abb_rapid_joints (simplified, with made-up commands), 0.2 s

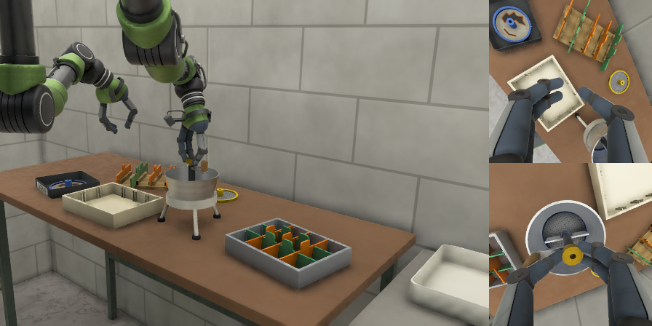R joints -51 47 37 -21 -107 -41, 483 236 195, 1 15 -99, 0 99 15, 19, tips 0 -18 143, 12 18 145, -12 19 146. L joints 54 -10 121 44 -78 103, 390 505 253, 29 25 -92, 92 -36 19, 22, tips 0 20 145, 12 -19 147, -12 -19 147. Torso joints 834. Base. Camera -125 -812 497, 58 77 -25, 80 -59 3
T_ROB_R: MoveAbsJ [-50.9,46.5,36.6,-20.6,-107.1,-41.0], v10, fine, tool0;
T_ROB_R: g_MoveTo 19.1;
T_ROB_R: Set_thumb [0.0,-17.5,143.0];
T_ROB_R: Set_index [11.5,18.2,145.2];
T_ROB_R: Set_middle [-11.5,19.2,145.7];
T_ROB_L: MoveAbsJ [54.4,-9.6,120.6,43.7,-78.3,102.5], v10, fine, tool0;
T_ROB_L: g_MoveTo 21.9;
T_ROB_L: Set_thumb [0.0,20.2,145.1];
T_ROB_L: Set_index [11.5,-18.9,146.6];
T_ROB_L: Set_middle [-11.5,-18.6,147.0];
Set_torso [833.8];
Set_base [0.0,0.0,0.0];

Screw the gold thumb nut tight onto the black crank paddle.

T_ROB_R: MoveAbsJ [-49.1,50.3,29.6,-3.4,-111.2,-6.4], v400, fine, tool0;
T_ROB_R: g_MoveTo 4.6;
T_ROB_R: Set_thumb [0.0,8.5,129.0];
T_ROB_R: Set_index [11.5,-4.6,135.8];
T_ROB_R: Set_middle [-11.5,-5.1,134.8];
T_ROB_L: g_MoveTo 22.0;
T_ROB_L: Set_thumb [0.0,20.3,145.1];
T_ROB_L: Set_index [11.5,-19.0,146.6];
T_ROB_L: Set_middle [-11.5,-19.2,146.9];
